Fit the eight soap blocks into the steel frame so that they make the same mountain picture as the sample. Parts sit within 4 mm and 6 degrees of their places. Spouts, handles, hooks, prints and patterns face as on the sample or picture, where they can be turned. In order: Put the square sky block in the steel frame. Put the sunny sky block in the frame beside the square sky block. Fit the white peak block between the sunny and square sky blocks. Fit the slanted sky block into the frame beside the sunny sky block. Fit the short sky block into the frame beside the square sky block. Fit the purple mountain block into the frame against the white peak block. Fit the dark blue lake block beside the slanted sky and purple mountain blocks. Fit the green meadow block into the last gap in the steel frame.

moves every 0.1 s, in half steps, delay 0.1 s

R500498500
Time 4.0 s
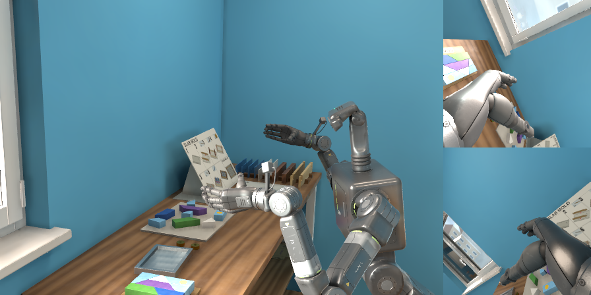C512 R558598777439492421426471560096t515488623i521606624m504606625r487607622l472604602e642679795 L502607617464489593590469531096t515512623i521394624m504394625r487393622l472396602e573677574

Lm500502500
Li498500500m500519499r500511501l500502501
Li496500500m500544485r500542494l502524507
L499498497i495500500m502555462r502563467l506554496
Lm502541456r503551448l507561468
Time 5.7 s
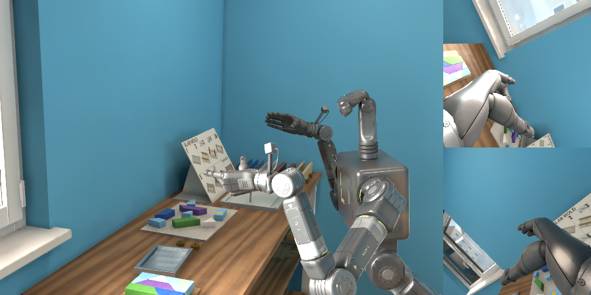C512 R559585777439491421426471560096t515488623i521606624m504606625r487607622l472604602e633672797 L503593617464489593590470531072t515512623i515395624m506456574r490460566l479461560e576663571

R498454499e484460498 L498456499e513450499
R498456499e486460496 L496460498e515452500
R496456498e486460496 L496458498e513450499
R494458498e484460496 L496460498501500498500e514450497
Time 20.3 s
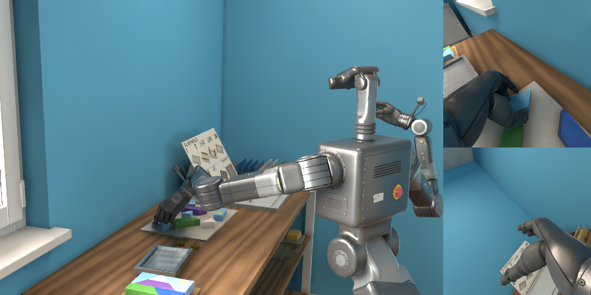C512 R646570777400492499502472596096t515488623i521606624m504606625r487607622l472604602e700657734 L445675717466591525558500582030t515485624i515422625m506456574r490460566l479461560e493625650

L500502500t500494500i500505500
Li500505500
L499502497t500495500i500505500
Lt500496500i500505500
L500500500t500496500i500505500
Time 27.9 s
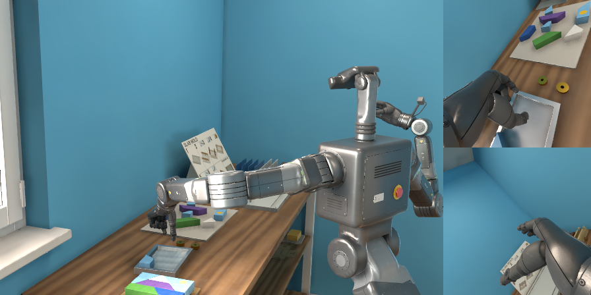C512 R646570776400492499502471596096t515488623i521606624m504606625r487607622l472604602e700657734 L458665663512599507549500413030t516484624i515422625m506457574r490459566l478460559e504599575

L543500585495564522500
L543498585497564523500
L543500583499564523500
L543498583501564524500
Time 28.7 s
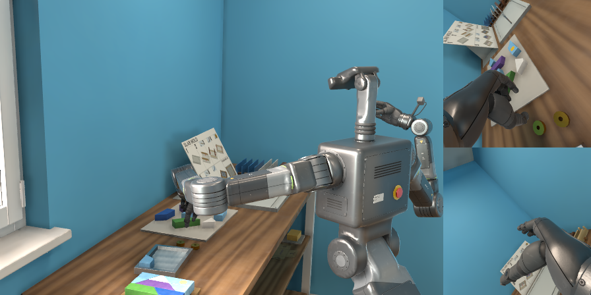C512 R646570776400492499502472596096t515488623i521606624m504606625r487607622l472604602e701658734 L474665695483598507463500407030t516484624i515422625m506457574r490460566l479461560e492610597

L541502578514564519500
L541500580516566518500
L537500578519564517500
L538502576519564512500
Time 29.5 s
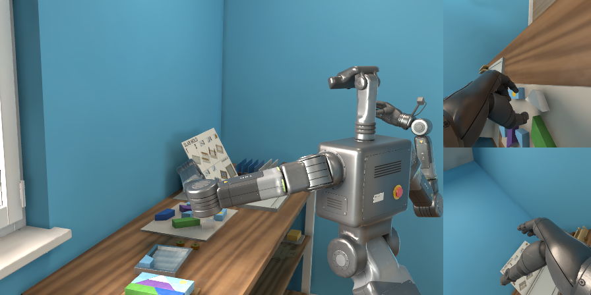C512 R646570777400492499502472596096t515488623i521606624m504606625r487607622l472604602e700657734 L490665727486588545405500469030t516484624i515422625m506457574r490460566l479461560e489621627

L532510570521558502500
L525514560519550501500
L517518544515536500500
L510520528511524500500
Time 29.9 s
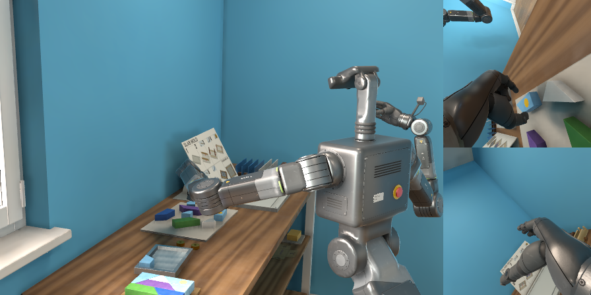C512 R646570777400492499502472596096t515488623i521606624m504606625r487607622l472604602e700657734 L497667742505581559400501508030t516484624i515422625m506457574r490460566l479461560e492626646

L505514513504512500500
hold
hold
hold
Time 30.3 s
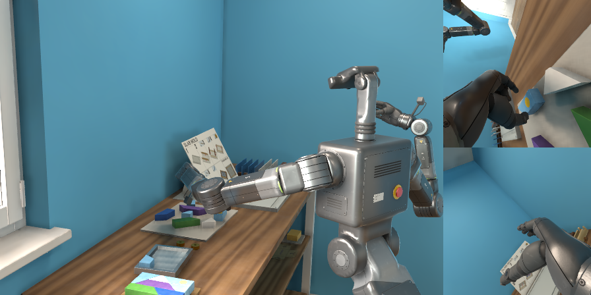C512 R646570777400492499502472596096t515488623i521606624m504606625r487607622l472604602e700657734 L499670746512578562402500519030t516484624i515422625m506457574r490460566l479461560e495628653

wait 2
L497500497
L498500495
hold
L499498497
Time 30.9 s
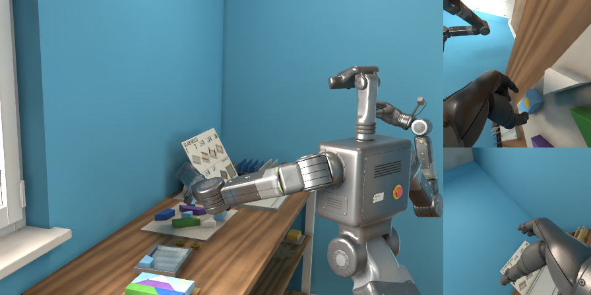C512 R646570777400492499502472596096t515488623i521606624m504606625r487607622l472604602e700657734 L499670746512578562402500519030t516484624i515422625m506457574r490460566l479461560e495628652

hold
hold
L500512511
L500524520
L501528524
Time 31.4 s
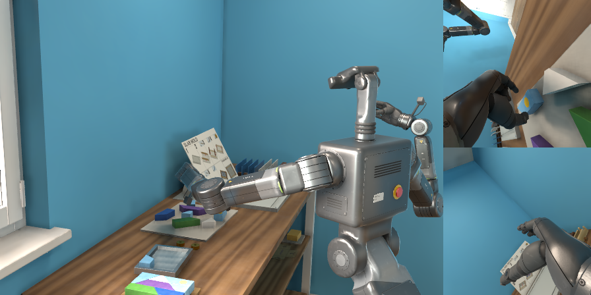C512 R646570777400492499502472596096t515488623i521606624m504606625r487607622l472604602e700657734 L499670746512578562402500519030t516484624i515422625m506457574r490460566l479461560e495628653

L501520518
L501510509
L501504503
hold
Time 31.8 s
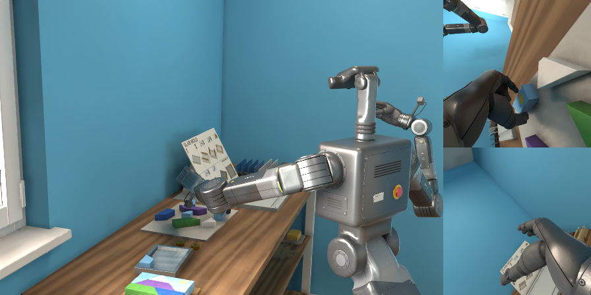C512 R646570777400492499502472596096t515488623i521606624m504606625r487607622l472604602e700657734 L499675750512578562402500519030t516484624i515422625m506457574r490460566l479461560e498629658

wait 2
Lt500495500i500505500
L499500497
L499502497
Lt500496500i500504500
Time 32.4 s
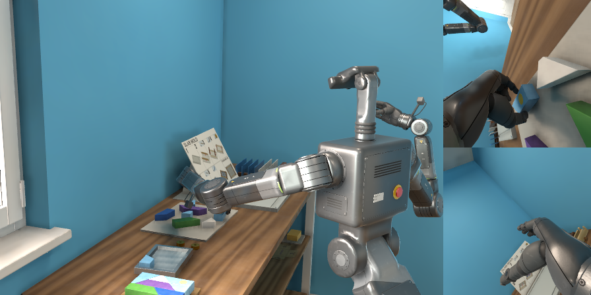C512 R646570777400492499502472596096t515488623i521606624m504606625r487607622l472604602e700657734 L499675750512578562402500519025t516481624i515426625m506457574r490460566l479461560e498629658

L498500499t499497500i499504500
Lt499497500i499504500
Lt499500500i499500500
Lt500496499i501505499l500500499
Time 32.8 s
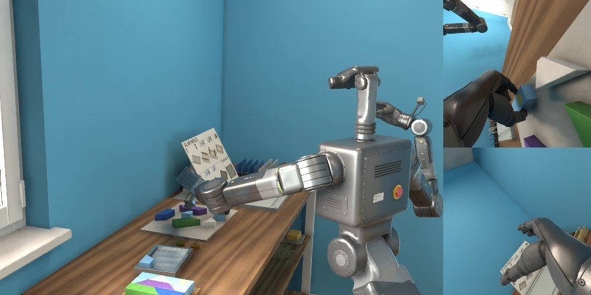C512 R646570777400492499502472596096t515488623i521606624m504606625r487607622l472604602e700657734 L499676750512578562402500519020t515478624i514429626m506457574r490460566l479461560e498629658

Lt501490498i502510498m500500497r500500498l500500498
L499496497t501486497i502514497r500500497l501500497
L499492497m500500497r500500497
L499486497t501486497i501514497m500500497r500500497l501499497
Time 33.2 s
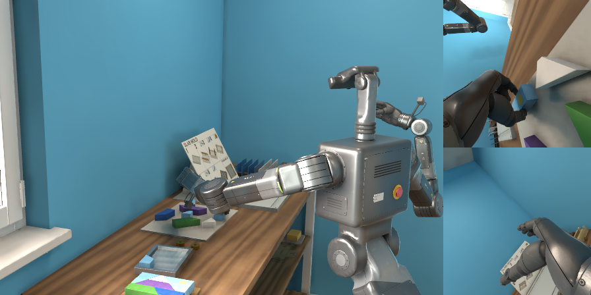C512 R646570777400492499502472596096t515488623i521606624m504606625r487607622l472604602e700657734 L499675750512578562402500519018t515477624i515431625m506457571r490460564l479461557e498629658

L499464497m500500497r500500497e488480493
L496444494500494500500m500500497r500500497l500500498
L486436472502474501500m500500497r500500497l500500498
L478446448500454500500
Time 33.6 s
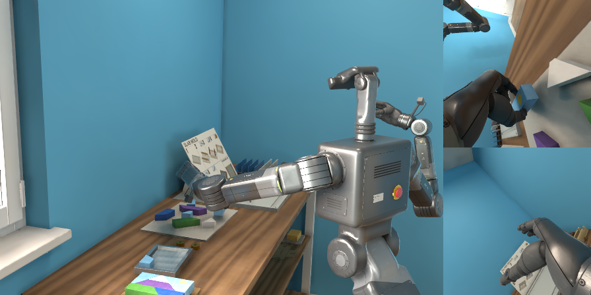C512 R646570777400492499502472596096t515488623i521606624m504606625r487607622l472604602e700657734 L499668750510578562401500516018t515477624i515431625m507457568r490460560l479460555e496626656

L469464429500438500500m500500497r500499498l500499498
L469480424501430498500
L469492424501428498500e487480365
L468498426500428500500m500499499r499499499l500499499e494468374
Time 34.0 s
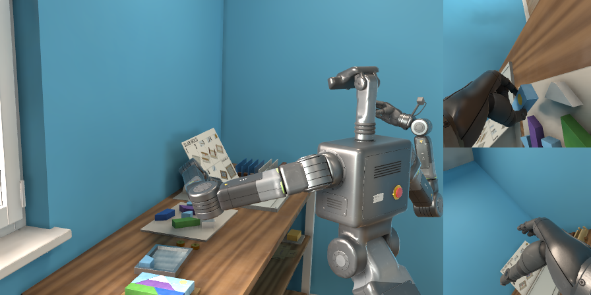C512 R646570777400492499502471596096t515488623i521606624m504606625r487607622l472604602e700657734 L492662737484578560403500474018t515477624i514431625m507457564r491460558l479460552e490625633

L469498429500430500500e500460390
L469500429501428498500
L468498430501428498500m500499499r500499499l500499499
L466500432501428498500
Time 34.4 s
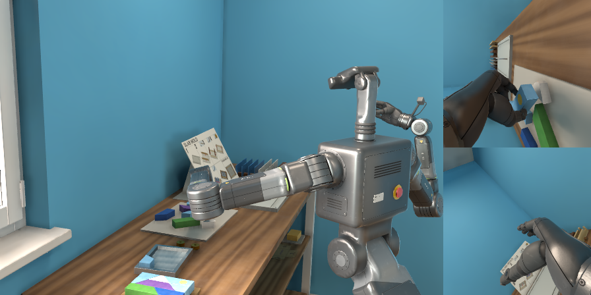C512 R646570777400492499502471596096t515488623i521606624m504606625r487607622l472604602e700657734 L485662722457578546426500432018t515477624i514431625m507456563r490459557l478459552e489618611

L465498433500430500500
L463498433500428500500r500498499
L462498435500428500500
L460498436502428501500
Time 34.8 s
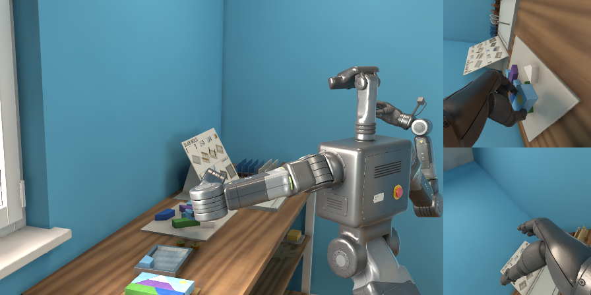C512 R646570776400492499502471596096t515488623i521606624m504606625r487607622l472604602e700657734 L477662707441578521465500406019t515477624i514431625m507455563r490457556l478458551e492615599

L458498435502426501500
L459498433500426500500
L459498433500426500500
L458498435498428499500
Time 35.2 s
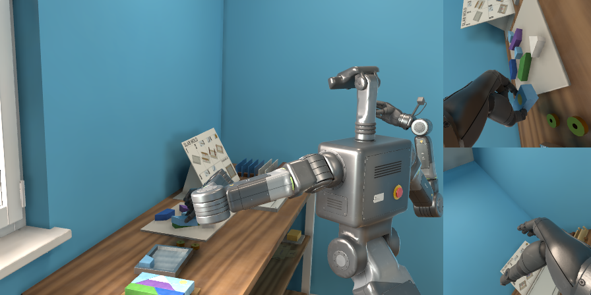C512 R646570776400492499502471596096t515488623i521606624m504606625r487607622l472604602e700657734 L470662693438578492513500401019t515477624i514431625m507455563r490457556l478458551e494616596

L456500434498428499500
L456500434498428499500
L455502431497426501500
L455502431498426499500
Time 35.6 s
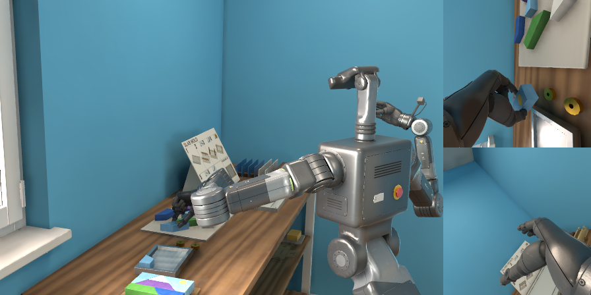C512 R646570776400492499502471596096t515488623i521606624m504606625r487607622l472604602e700657734 L462662679449578464558501418019t515477624i514431625m507455563r490457556l478458551e493618597

L454506433498428499500
L454510433498428499500e494510524
L459518437498436499500e496508520
L464524446498446499500e498510516
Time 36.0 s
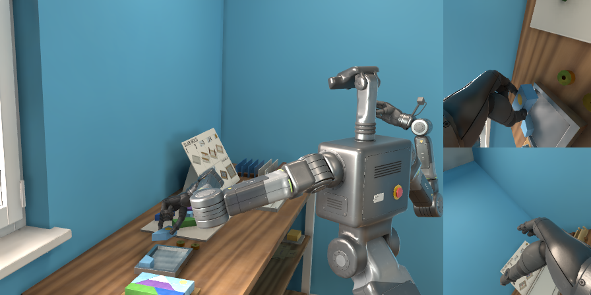C512 R646570776400492499502471596096t515488623i521606624m504606625r487607622l472604602e700657734 L454663665472578444589500455019t515477624i514431625m507455563r490457556l478458551e492621601

L477534462498462499500e499512513
L487536479500476500500
L495524491
hold
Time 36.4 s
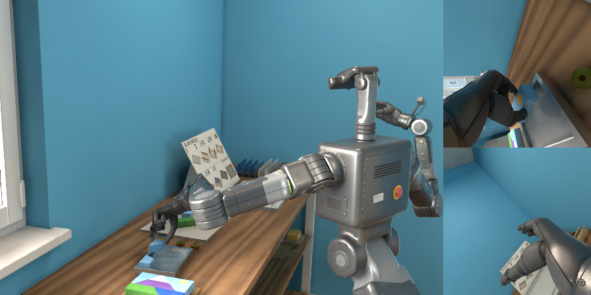C512 R646570776400492499502471596096t515488623i521606624m504606625r487607622l472604602e700657734 L450669658486578439597500477019t515477624i514431625m507455563r490457556l478458551e492623604

hold
L499498502
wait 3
L500498504
hold
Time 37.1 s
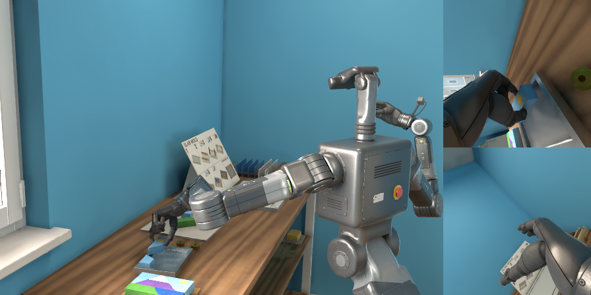C512 R646570776400492499502471596096t515488623i521606624m504606625r487607622l472604602e700657734 L450670657486578439597500477019t515477624i514431625m507455563r490457556l478458551e492623604

hold
hold
L499508502499500502500
L501518503
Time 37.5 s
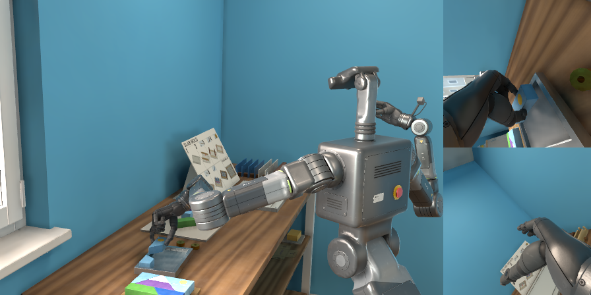C512 R646570776400492499502471596096t515488623i521606624m504606625r487607622l472604602e700657734 L450670658486578439597500477019t515477624i514431625m507455563r490457556l478458551e492623604

L501524503497498501500
L498520504
L497514507
L495510511
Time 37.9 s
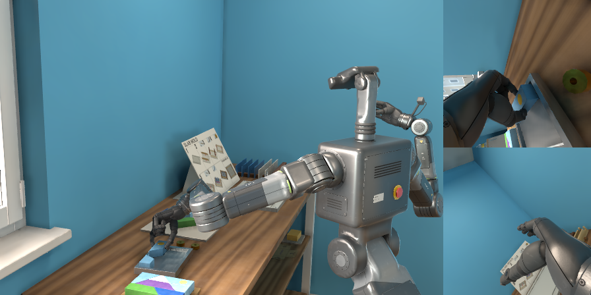C512 R646570776400492499502471596096t515488623i521606624m504606625r487607622l472604602e700657734 L450674658486577438598501478019t515477624i514431625m507455563r490457556l478458551e493625605

L494506508
L495502507
L497500503
L499502502
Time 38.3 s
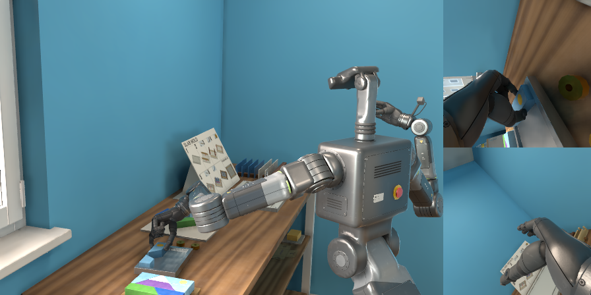C512 R646570776400492499502471596096t515488623i521606624m504606625r487607622l472604602e700657734 L449675660486577438598501478019t515477624i514431625m507455563r490457556l478458551e492626607

hold
hold
hold
L499498502t500489498i502510498
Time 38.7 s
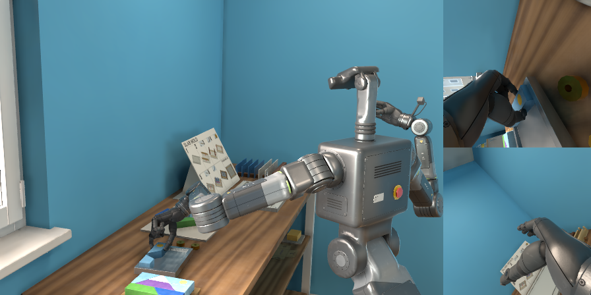C512 R646570776400492499502471596096t515488623i521606624m504606625r487607622l472604602e700657734 L449676660486577438598501478019t515477624i514431625m507455563r490457556l478458551e492626607

L499496502t500496499i501503499
Lt500501500i500499500
L499496502t500501500
L500494500t500502500i499499500
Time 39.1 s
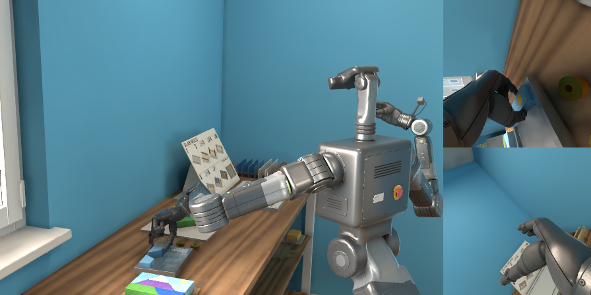C512 R646570776400492499502471596096t515488623i521606624m504606625r487607622l472604602e700657734 L449675660486577438598501478021t514478624i515430625m507455563r490457556l478458551e492626607

L500490500500502500500t500502500i500498500
L501472503500504500500t500506500i500493500m500500502r500501501l500501501
L504454506500510500500i501493500m500501506r500501502l500500503
L514450519500530500500t501504500m500502507r500502506l500501504
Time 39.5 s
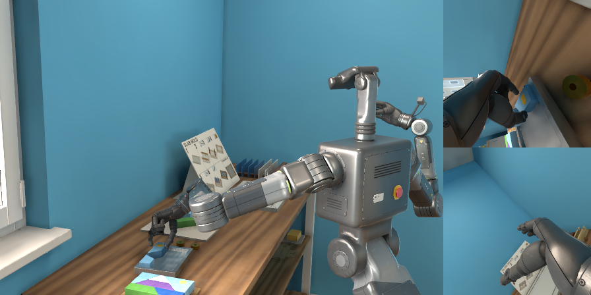C512 R646570776400492499502471596096t515488623i521606624m504606625r487607622l472604602e700657734 L449672660485577438597501476027t514482624i514425625m507455564r490457556l478458551e492625607

L523462529500550500500t501501500m500501507r500501504l501502506
L530478536500562500500m500500505r500502506
L532490537500566500500m500500504r500501505l500501502
L531496539501568498500r500501503l500500502
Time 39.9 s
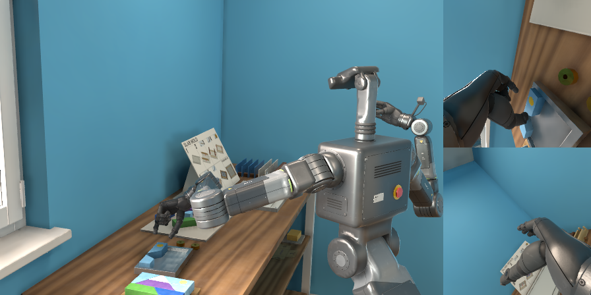C512 R646570776400492499502471596096t515488623i521606624m504606625r487607622l472604602e700657734 L453665666465577447584501446030t515485624i515422625m507457572r490459563l479460558e493621601

L532498537501570498500r500500502
L530500536501570498500
L530500536500570500500l501501501
L529502536501568498500
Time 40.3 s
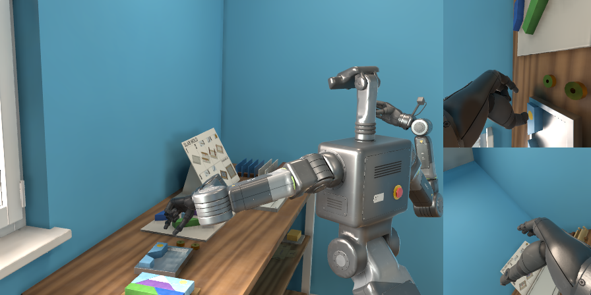C512 R646570776400492499502471596096t515488623i521606624m504606625r487607622l472604602e700657734 L459665674445577468551500414030t515484624i515422625m507457574r490460566l478460559e495615592

L527500535501568498500
L526500537501568498500
L526500537500570500500
L524502536501570498500
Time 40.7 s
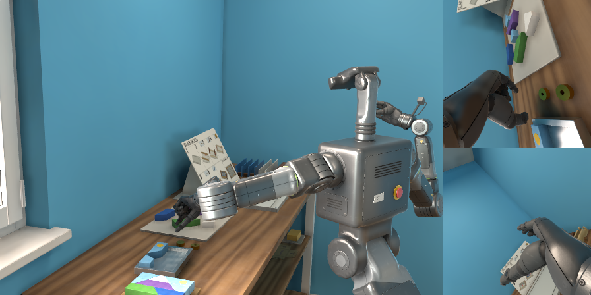C512 R646570776400492499502471596096t515488623i521606624m504606625r487607622l472604602e700657734 L464665682437577495507500400030t515484624i515422625m507457574r490460566l479461560e498609585

L522502535501568498500
L519500534501562498500
L517500531500556500500
L516498530500554500500
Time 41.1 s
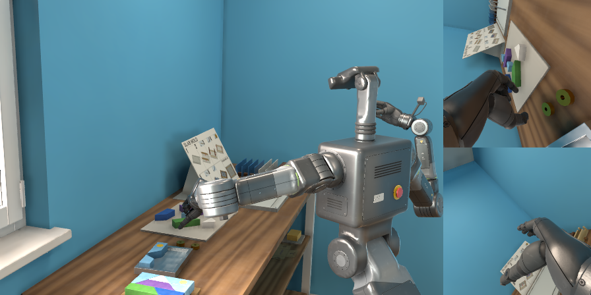C512 R646570776400492499502471596096t515488623i521606624m504606625r487607622l472604602e700657734 L469665689441578522464500407030t515484624i515422625m507457574r490460566l479461560e499607583

L516500530500554500500
L516500530500554500500
L519500534500558500500
L520500536500564500500e480530548
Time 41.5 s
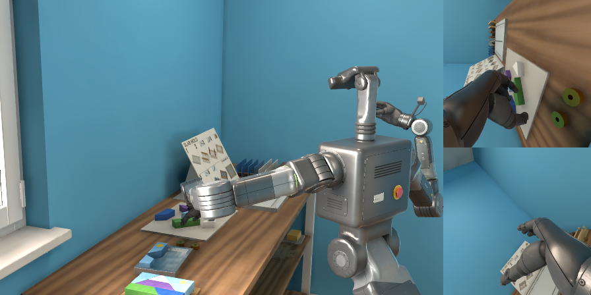C512 R646570776400492499502471596096t515488623i521606624m504606625r487607622l472604602e700657734 L473665696452578541434500425030t515484624i515422625m507457574r490460566l479461560e497609586

L522500542501570498500e477536560
L522498542501572498500e475534572
L521498543500570500500e476540583
L519498543500568500500e479536593
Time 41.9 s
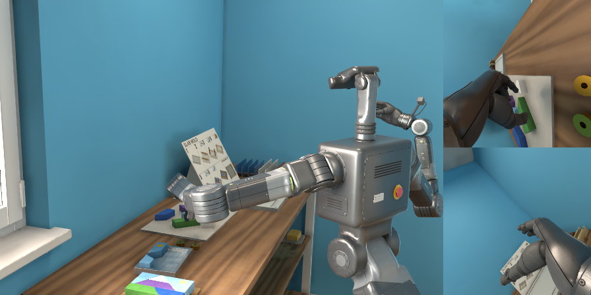C512 R646570776400492499502472596096t515488623i521606624m504606625r487607622l472604602e700657734 L478665704477578558408501462030t515484624i515422625m507457574r490460566l479461560e493615597

L519500543500568500500e480532604
L519502543500570500500e486524613
L521502543499568502500e491516620
L521504543497568501500e499508627
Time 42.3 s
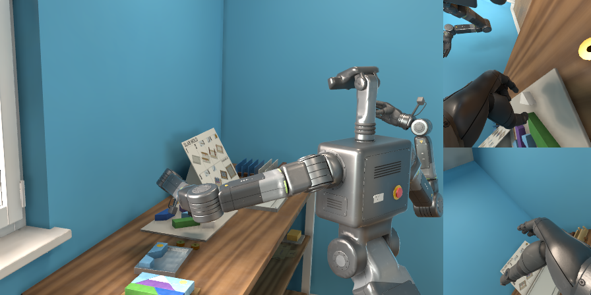C512 R646570776400492499502472596096t515488623i521606624m504606625r487607622l472604602e700658734 L483665712505577563400500507030t515484624i515422625m507457574r490460566l479461560e489622616

L519508538497562501500e506502622
L516512535498554499500e512500613
L511516526500540500500e514498586
L508522516500528500500
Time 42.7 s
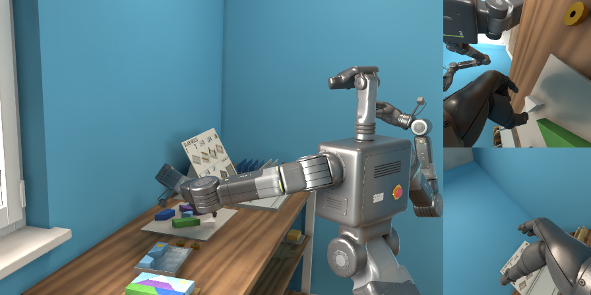C512 R646570777400492499502472596096t515488623i521606624m504606625r487607622l472604602e700657734 L487667720529578556411501546030t515484624i515422625m507457574r490460566l479461560e490623640

L503518508499516502500
L501510503
hold
hold
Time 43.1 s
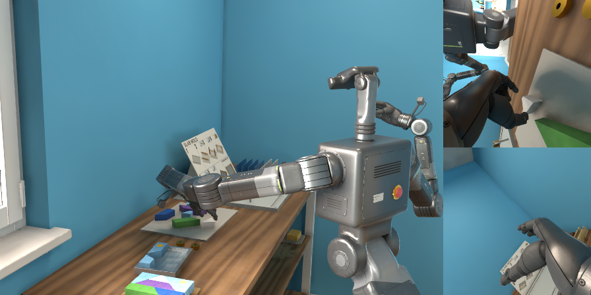C512 R646570777400492499502472596096t515488623i521606624m504606625r487607622l472604602e701657734 L488670721534578553416500554030t515484624i515422625m507457574r490460566l479461560e492623649

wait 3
L499498497
L500498496
hold
hold
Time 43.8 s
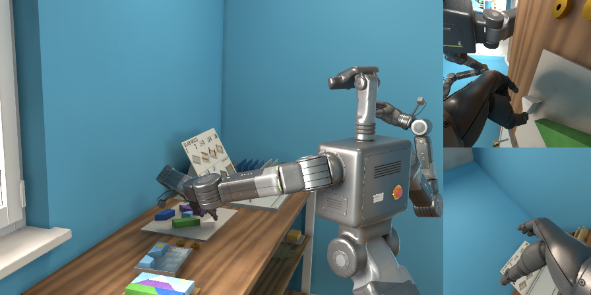C512 R646570777400492499502472596096t515488623i521606624m504606625r487607622l472604602e700657734 L488670721534578553416500554030t515484624i515422625m507457574r490460566l479461560e492623648

hold
L505512509
L511524515
L514528519
L511520515
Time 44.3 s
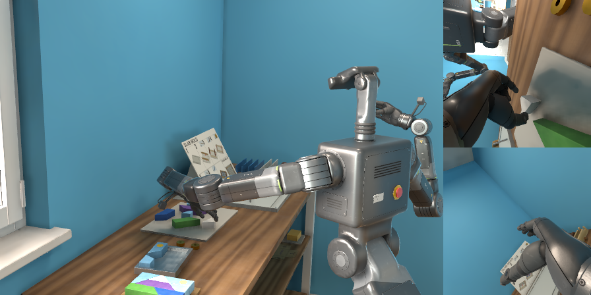C512 R646570777400492499502472596096t515488623i521606624m504606625r487607622l472604602e700657734 L489672722534578553416500554030t515484624i515422625m507457574r490460566l479461560e493624649

L507512509
hold
hold
hold
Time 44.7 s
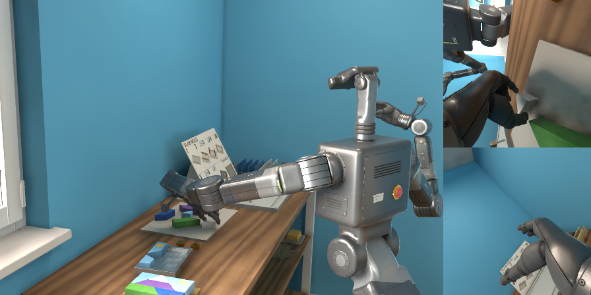C512 R646570777400492499502472596096t515488623i521606624m504606625r487607622l472604602e700657734 L491675725534578553416500554030t515484624i515422625m507457574r490460566l479461560e494625652

Lt500495500i500505500
L498500499
L498502499i500505500
Lt500496500i500505500
Lt500496500i500505500
